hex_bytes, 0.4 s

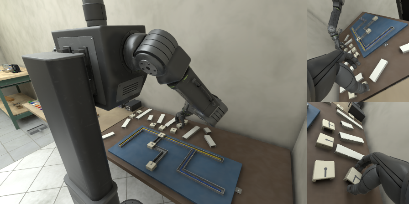R 146 570 874, 0 100 -1, -38 0 92, 46, tips 13 9 105, 20 69 106, 5 67 105, -8 34 56, -17 33 50. L -247 441 984, 0 100 0, -85 0 53, 50, tips 13 -8 105, 20 -71 105, 5 -70 105, -9 -34 56, -18 -33 50. Base. Camera 580, -2 42 91, 100 5 0

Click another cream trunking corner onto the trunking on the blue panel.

8008008008008008009598018278008007B98007FF7B78008008008008008008008008008008008008005F0800800800800800800800800800800800800800800800800800800
